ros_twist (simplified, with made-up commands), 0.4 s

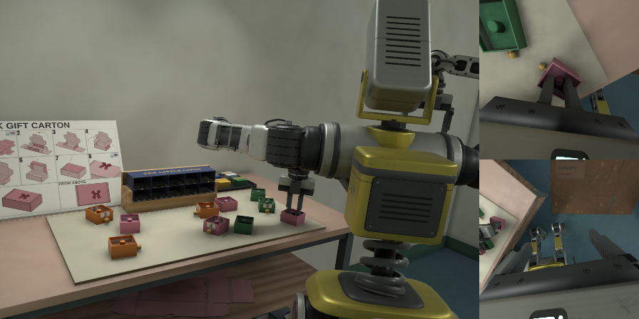R 352 -197 342, 0 0 -100, 0 -100 0, 110. L 373 152 41, -1 0 -100, -21 -98 0, 20. Base. Camera -832 280 490, 97 5 -23, 7 -99 9

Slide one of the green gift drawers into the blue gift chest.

right_twist: {linear: {x: 0.000, y: 0.000, z: 0.000}, angular: {x: 0.00, y: 0.00, z: 0.00}}
right_gripper: {position: 0.110}
left_twist: {linear: {x: 0.047, y: 0.100, z: 0.082}, angular: {x: -0.06, y: -0.51, z: 0.39}}
left_gripper: {position: 0.020}
cmd_vel: {linear: {x: 0.000, y: 0.000}, angular: {z: 0.000}}
